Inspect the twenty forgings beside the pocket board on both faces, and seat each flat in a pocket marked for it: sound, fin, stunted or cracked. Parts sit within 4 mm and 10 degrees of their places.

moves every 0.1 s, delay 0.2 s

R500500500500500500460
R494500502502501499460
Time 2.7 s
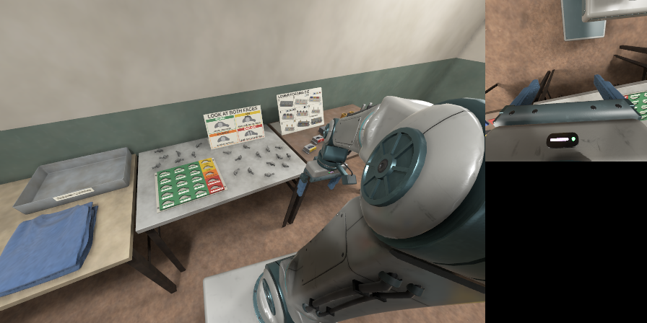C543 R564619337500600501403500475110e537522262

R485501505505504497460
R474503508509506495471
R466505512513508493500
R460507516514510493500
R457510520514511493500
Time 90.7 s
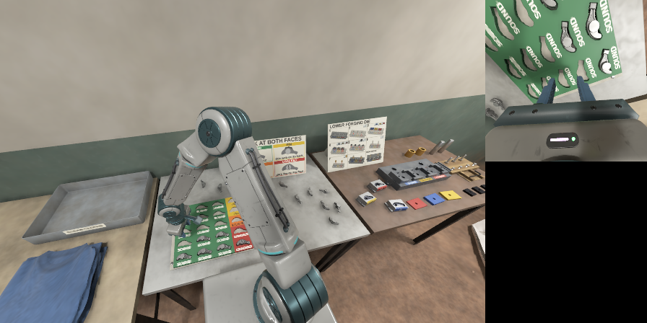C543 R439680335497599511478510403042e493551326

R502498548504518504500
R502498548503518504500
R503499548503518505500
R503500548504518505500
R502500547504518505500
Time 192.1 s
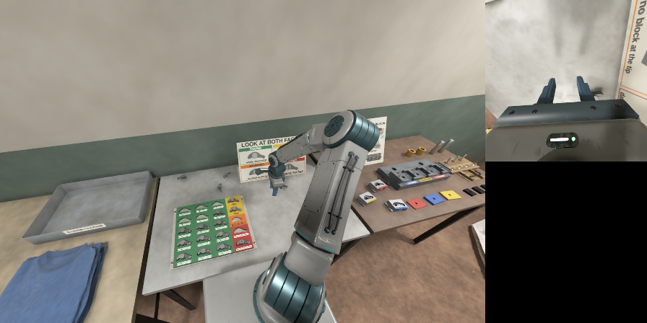C543 R548684386502600498489502599041e570561333

R555500506500503500500
R555500506500503500500
R555500506501504500500e527513487
R555500505501504501500
R556501505501504501500
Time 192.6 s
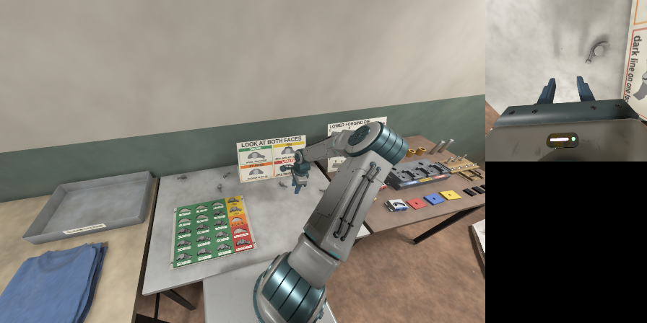C543 R578684390502600498496502600041e584566326

R555501505501504500500
R554502505501504500500e522520492
R551503505501504500500
R545505504501503501500
R534505503501503500500
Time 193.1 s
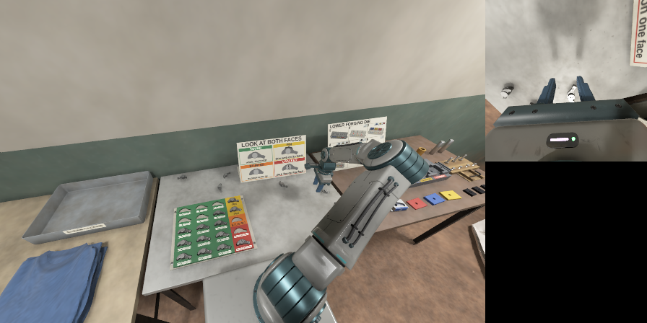C543 R608685392501600499503501600041e596576322

R523506502501503500500
R512505502500502500500
hold
R500500500
hold
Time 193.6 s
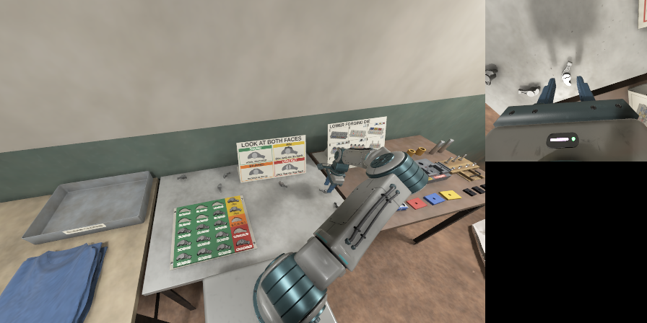C543 R619687393500600500507500600041e600582321

hold
hold
R499506500
R499511500
R499514500
R499513500e504510501
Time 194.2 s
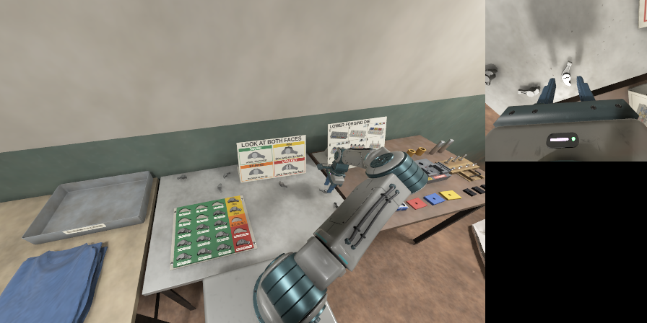C543 R619689393500600500507500600041e600583322

R500510500e504508499
R501508499e502505500
hold
hold
hold
